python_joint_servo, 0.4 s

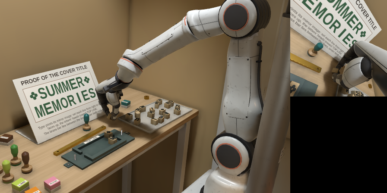R joints -1 1 124 -42 23 25, 608 -30 42, 3 -20 -98, 100 -6 4, 2, tips 22 50 176, 22 85 178, 10 63 89, -14 60 80, -31 59 73. Torso joints 372. Base. Camera -209 731 571, 60 -71 -37, -75 -66 5
arm.servo_j([-0.016, 0.012, 2.158, -0.736, 0.398, 0.443])
arm.gripper.move(0.002)
arm.move_thumb(0.022, 0.050, 0.176)
arm.move_index(0.022, 0.085, 0.178)
arm.move_middle(0.010, 0.063, 0.089)
arm.move_ring(-0.014, 0.060, 0.080)
arm.move_little(-0.031, 0.059, 0.073)
torso.move(0.372)
base.move(0.000, 0.000, 0.000)

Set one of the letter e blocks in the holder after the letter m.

arm.servo_j([-0.197, 0.075, 2.142, -1.329, 0.699, 0.800])
arm.gripper.move(0.000)
arm.move_thumb(0.023, 0.060, 0.173)
arm.move_index(0.023, 0.076, 0.175)
arm.move_ring(-0.014, 0.061, 0.079)
arm.move_little(-0.030, 0.059, 0.073)
